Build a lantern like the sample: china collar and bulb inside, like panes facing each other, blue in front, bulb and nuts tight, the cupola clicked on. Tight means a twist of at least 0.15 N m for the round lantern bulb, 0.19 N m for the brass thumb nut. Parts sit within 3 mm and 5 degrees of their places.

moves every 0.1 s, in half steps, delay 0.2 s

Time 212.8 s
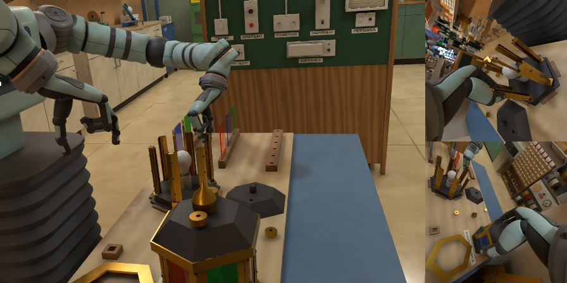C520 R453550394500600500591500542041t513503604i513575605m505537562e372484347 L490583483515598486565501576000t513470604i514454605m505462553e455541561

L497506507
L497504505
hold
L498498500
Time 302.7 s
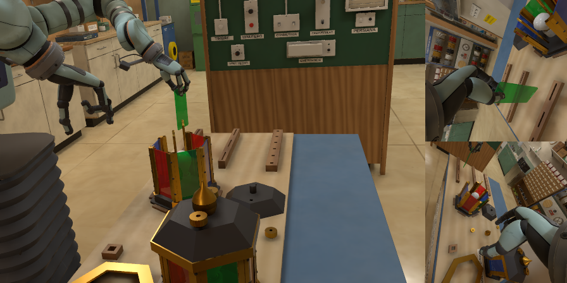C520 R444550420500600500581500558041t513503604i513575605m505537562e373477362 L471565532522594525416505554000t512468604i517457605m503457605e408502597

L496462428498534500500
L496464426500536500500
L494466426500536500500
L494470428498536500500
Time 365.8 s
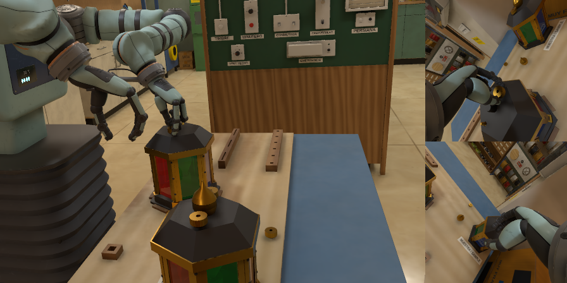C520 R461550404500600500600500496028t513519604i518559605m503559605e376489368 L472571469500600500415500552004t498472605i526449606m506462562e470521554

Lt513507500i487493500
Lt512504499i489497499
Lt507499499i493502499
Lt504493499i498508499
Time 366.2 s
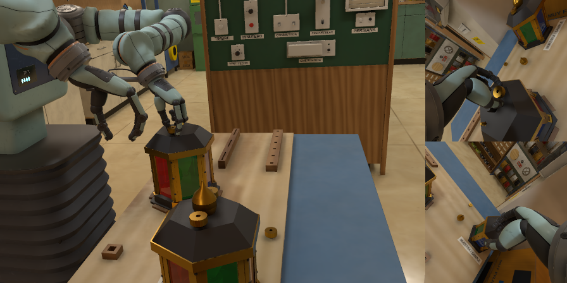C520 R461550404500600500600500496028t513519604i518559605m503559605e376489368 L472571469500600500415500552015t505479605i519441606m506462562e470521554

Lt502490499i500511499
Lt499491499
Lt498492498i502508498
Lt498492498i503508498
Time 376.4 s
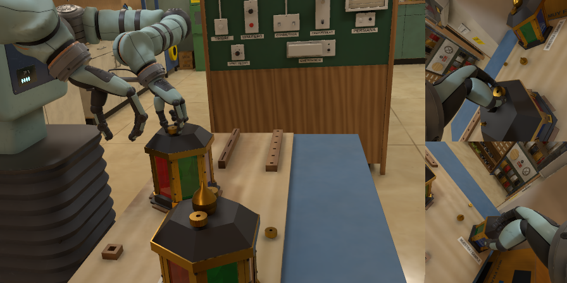C520 R461550404500600500600500496028t513519604i518559605m503559605e376489368 L472571469500600500415500552010t511476604i513445606m506462562e470521554

Lt496491498i504509498
Lt496490499i504510498
Lt496489499i503511498
Lt498488499i502511498
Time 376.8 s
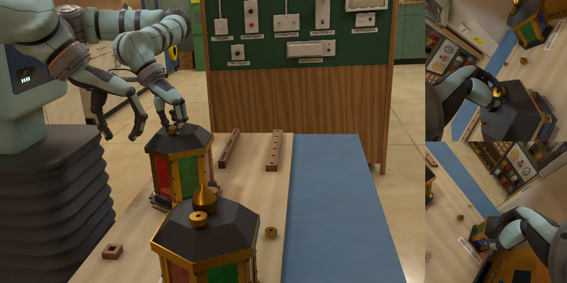C520 R461550404500600500600500496028t513519604i518559605m503559605e376489368 L472572469500600500415500552009t507476604i518445606m506462562e470521554

Lt499489498
Lt497498500i503502500
Lt495501500i504499500
Lt495502500i504498500
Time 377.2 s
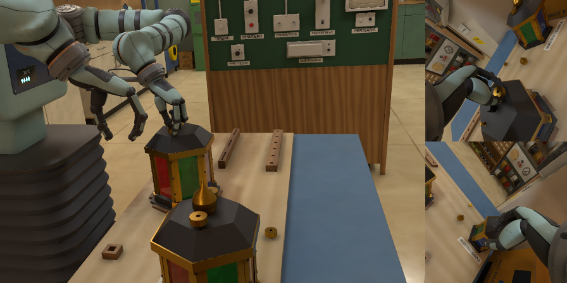C520 R461550404500600500600500496028t513519604i518559605m503559605e376489368 L472571469500600500415500552004t501472604i524449606m506462562e470521554

Lt500504499i501495499
Lt506507500i494493500
Lt512508500i488492500
Lt513507500i487495500
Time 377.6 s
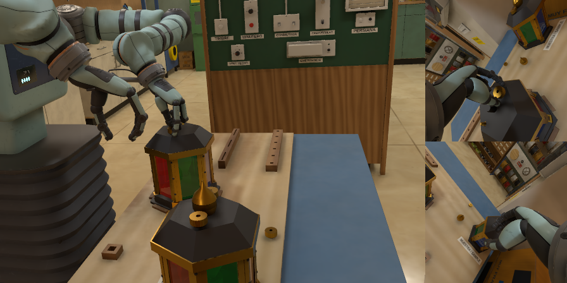C520 R461550404500600500600500496028t513519604i518559605m503559605e376489368 L472572469500600500415500552008t497474604i527446606m506462562e470522554

Lt510501499i492500499
Lt505495499i496506499
Lt502490498i499510498
Lt499490499i501510499
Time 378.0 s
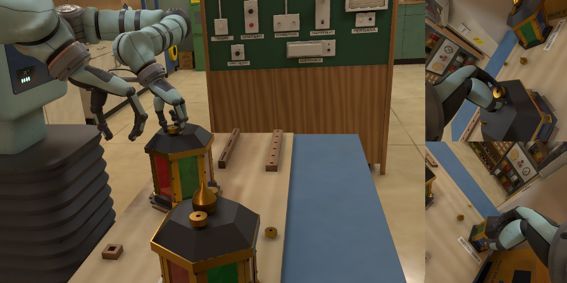C520 R461550404500600500600500496028t513519604i518559605m503559605e376489368 L472572469500600500415500552016t511480604i513441605m506462562e470521554

Li502509499
Lt498492498i503508498
Lt497492498i503509498
Lt496491498i504509498
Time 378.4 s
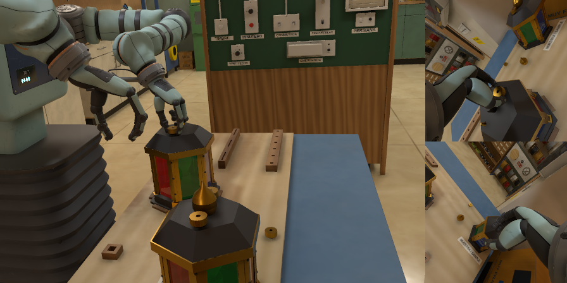C520 R461550404500600500600500496028t513519604i518559605m503559605e376489368 L472571469500600500415500552010t511476604i513445606m506462562e470521554

Lt496490499i504510498
Lt496489499i504510498
Lt498489499i503511498
Lt499489498
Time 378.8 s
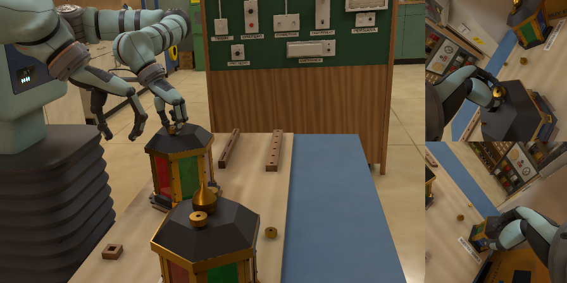C520 R461550404500600500600500496028t513519604i518559605m503559605e376489368 L472571469500600500415500552008t506475604i519446606m506462562e470521554

Lt497497500i503502500
Lt495500500i503500500
Lt495502500i504498500
Lt498503500i502497500
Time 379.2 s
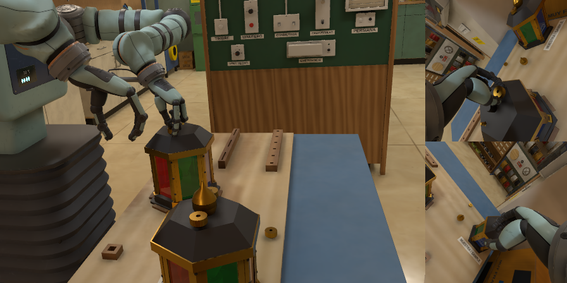C520 R461550404500600500600500496028t513519604i518559605m503559605e376489368 L472571469500600500415500552004t500472604i525449606m506462562e470521554

Lt504506500i497494500
Lt510508500i490493500
Lt514507499i487493499
Lt511503499i490498499
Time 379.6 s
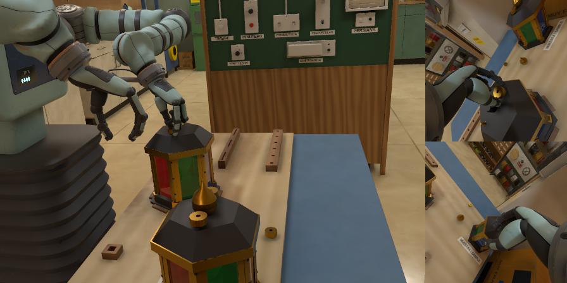C520 R461550404500600500600500496028t513519604i518559605m503559605e376489368 L472572469500600500415500552010t499476605i525444606m506462562e470522554

Lt506497499i494503499
Lt503492499i499509499
Lt501489499i500511499
Lt499492499i501509499
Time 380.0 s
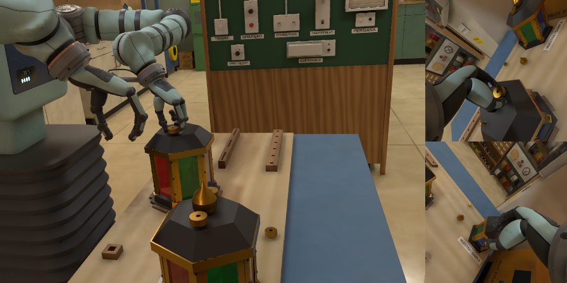C520 R461550404500600500600500496028t513519604i518559605m503559605e376489368 L472572469500600500415500552014t512479604i513442605m506462562e470521554

Lt498492498i502508498
Lt497492498i503508498
Lt497491498i504509498
Lt496491499i504509498
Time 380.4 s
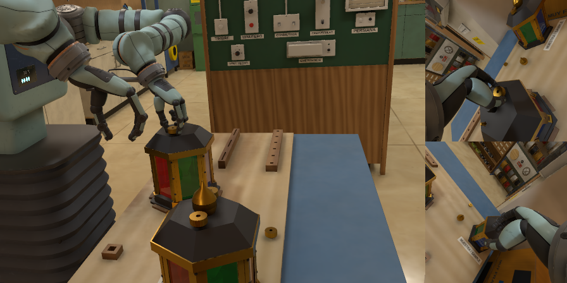C520 R461550404500600500600500496028t513519604i518559605m503559605e376489368 L472571469500600500415500552010t511476604i513445606m506462562e470521554

Lt496490499i504510498
Lt497489499i504511498
Lt498489498
Lt500489498i500510497
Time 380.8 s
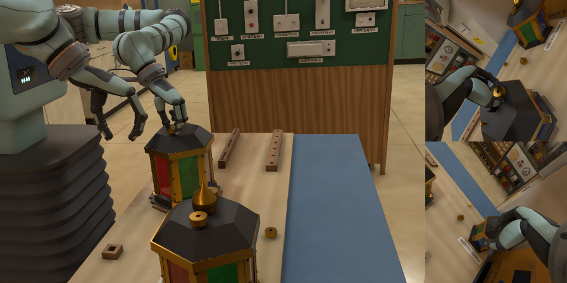C520 R461550404500600500600500496028t513519604i518559605m503559605e376489368 L472571469500600500415500552008t505475605i520446606m506462562e470521554

Lt496499500i503501500
Lt495502500i505498500
Lt496503500i504497500
Lt501505500i499495500
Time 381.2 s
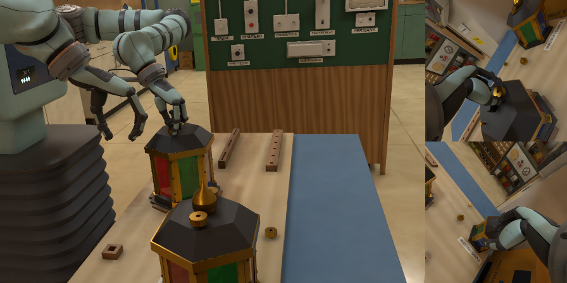C520 R461550404500600500600500496028t513519604i518559605m503559605e376489368 L472572469500600500415500552004t499472604i525449606m506462562e470521554

Lt507507500i492493500
Lt513507500i488493500
L498498502t513506500i488495500
Lt508500499i492501499
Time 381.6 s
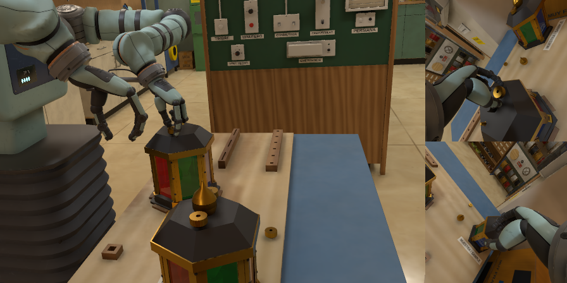C520 R461550404500600500600500496028t513519604i518559605m503559605e376489368 L472572469500600500415500552013t502478605i522443606m506462562e470522554

Lt504493499i497507499
Lt502489498i500511498
Lt499490498i501510498
Li502508498
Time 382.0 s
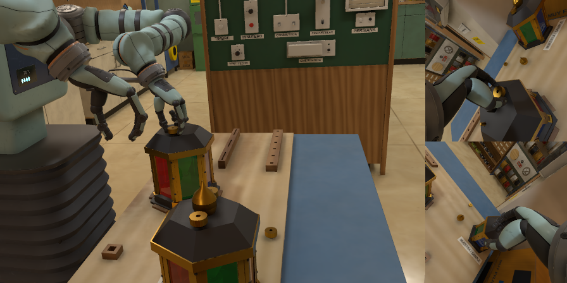C520 R461550404500600500600500496028t513519604i518559605m503559605e376489368 L472572469500600500415500552012t512477604i513444605m506462562e470522554

Lt498492498
Lt497492498i503509498
Lt496491499i504509498
Lt496490499i505510498
Lt496489499i504510498
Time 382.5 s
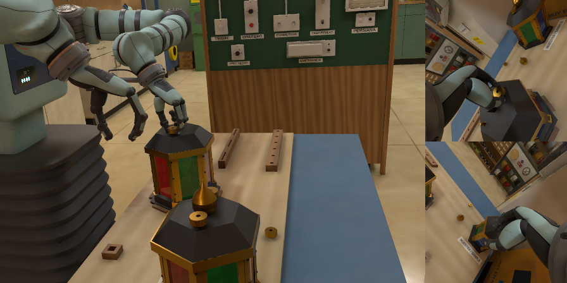C520 R461550404500600500600500496028t513519604i518559605m503559605e376489368 L472572469500600500415500552010t510476604i514445605m506462562e470522554

Lt498488499i503511498
Lt499489499
Lt497498500i503502500
Lt496501500i504499500
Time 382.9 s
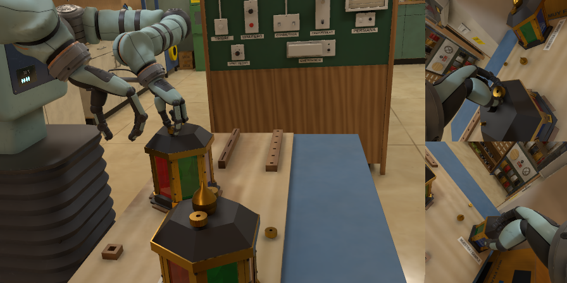C520 R461550404500600500600500496028t513519604i518559605m503559605e376489368 L472572469500600500415500552006t503473605i522448606m506462562e470522554

Lt495502500i504498500
Lt498504500i501496500
Lt505506500i495493500
Lt511507500i489492500
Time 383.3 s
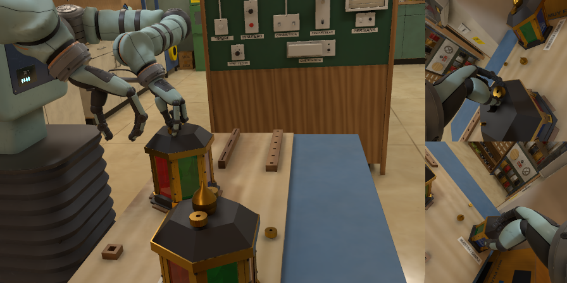C520 R461550404500600500600500496028t513519604i518559605m503559605e376489368 L472572469500600500415500552006t498473605i527448606m506462562e470522554

Lt514506500i487494500
Lt510502499i490499499
Lt506496499i496505499
Lt502491498i499510499
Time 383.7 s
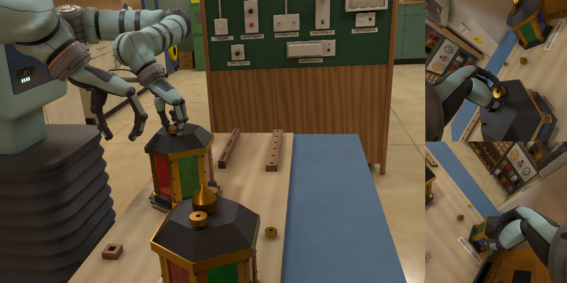C520 R461550404500600500600500496028t513519604i518559605m503559605e376489368 L472572469500600500415500552016t507480605i517440606m506462562e470522554

Lt502490498i501511499
Lt499492498
Lt498492498i502508498
Lt497492499i503508498
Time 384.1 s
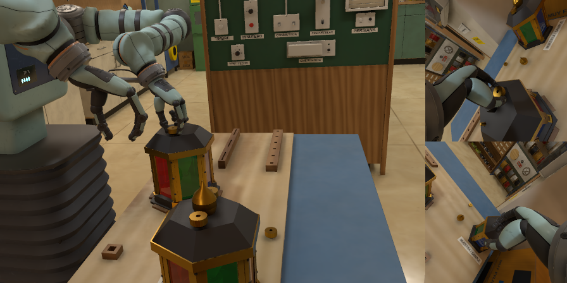C520 R461550404500600500600500496028t513519604i518559605m503559605e376489368 L472572469500600500415500552011t512477604i513445606m506462562e470522554

Lt496491499i504509498
Lt496490499i505509498
Lt496489498i504510497
Lt497489498i503510497
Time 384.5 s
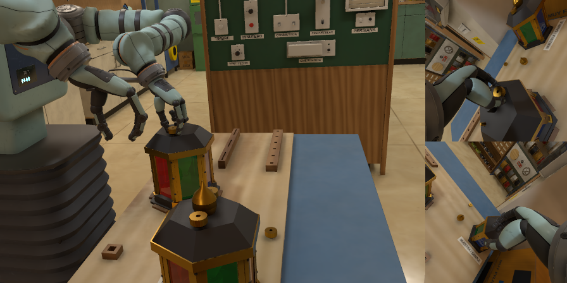C520 R461550404500600500600500496028t513519604i518559605m503559605e376489368 L472572469500600500415500552010t509476604i516445606m506462562e470522554

Lt498489499i501511498
Lt500489499i500510498
Lt496500500i503500500
Lt495502500i505497500
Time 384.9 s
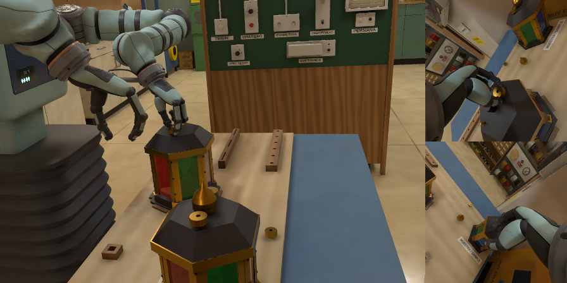C520 R461550404500600500600500496028t513519604i518559605m503559605e376489368 L472572469500600500415500552005t502473604i523448606m506462562e470522554

Lt497504500i503496500
Lt502506500i498494500
Lt509507500i491493500
Lt513507500i487494500
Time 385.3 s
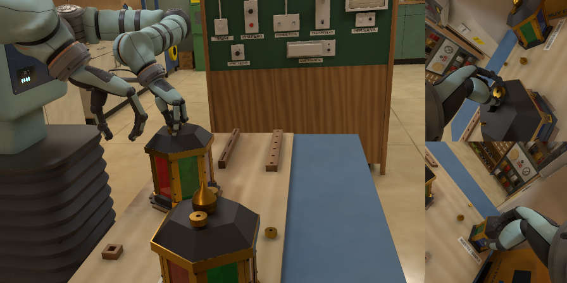C520 R461550404500600500600500496028t513519604i518559605m503559605e376489368 L472572469500600500415500552007t497474604i527447606m506462562e470522554

Lt512504500i489497500
Lt508499499i494503499
Lt504493499i498508499
Lt502489498i500511498
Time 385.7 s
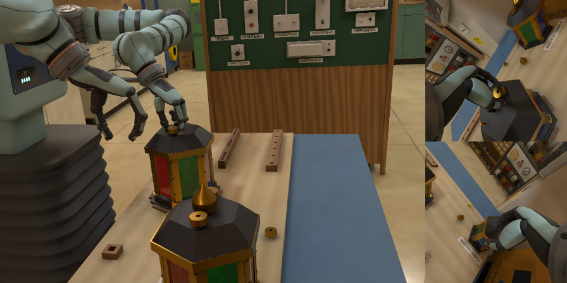C520 R461550404500600500600500496028t513519604i518559605m503559605e376489368 L472572469500600500415500552017t509481605i515440606m506462562e470522554

Lt499491498i501509498
Lt498492498
Lt498492498i503508498
Lt497491498i504509498
Lt496491498i505509498
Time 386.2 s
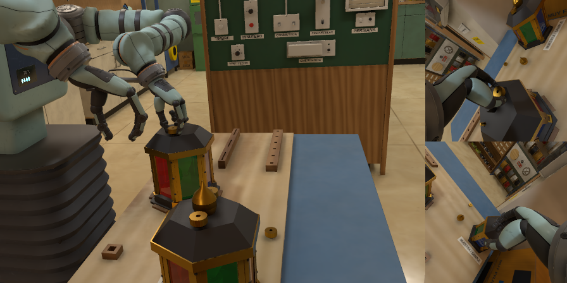C520 R461550404500600500600500496028t513519604i518559605m503559605e376489368 L472572469500600500415500552010t511476604i513445605m506462562e470522554

Lt496490499i504510498
Lt496489499i503510498
Lt498488499i502511498
Lt499488499
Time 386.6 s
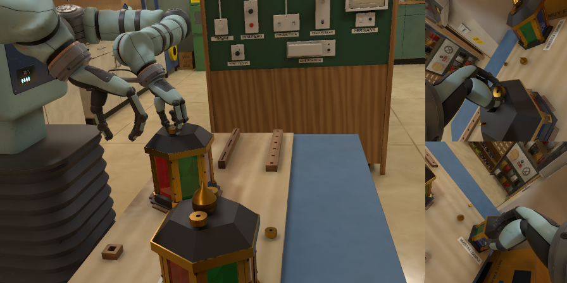C520 R461550404500600500600500496028t513519604i518559605m503559605e376489368 L472572469500600500415500552009t506475604i519446606m506462562e470522554

Lt496498500i503502500
Lt495501500i504498500
Lt496503500i504497500
Lt500504500i500495500
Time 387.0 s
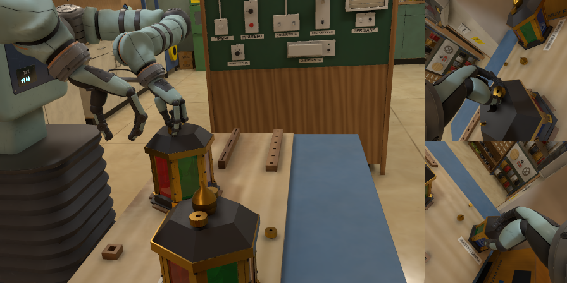C520 R461550404500600500600500496028t513519604i518559605m503559605e376489368 L472572469500600500415500552003t500472605i524449606m506462562e470522554

Lt506507500i494493500
Lt512507500i488493500
Lt513506500i487495500
Lt510501499i492500499
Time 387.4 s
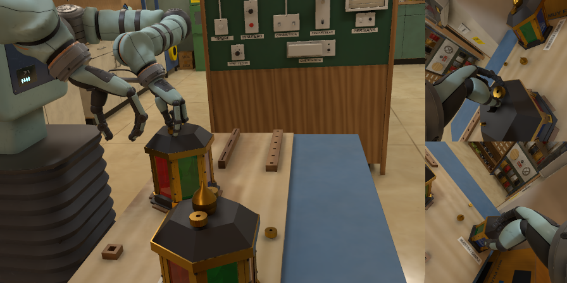C520 R461550404500600500600500496028t513519604i518559605m503559605e376489368 L472572469500600500415500552010t499476605i525444606m506462562e470522554

Lt505495499i496506499
Lt502490498i500511498
Lt499490498i501511498
hold
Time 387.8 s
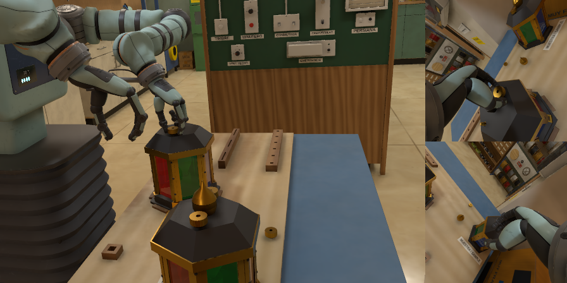C520 R461550404500600500600500496028t513519604i518559605m503559605e376489368 L472572469500600500415500552014t512479604i513442605m506462562e470522554

Lt498492498i502508498
Lt498492498i504508498
Lt497491498i505509498
Lt496490498i505510498
Lt496489499
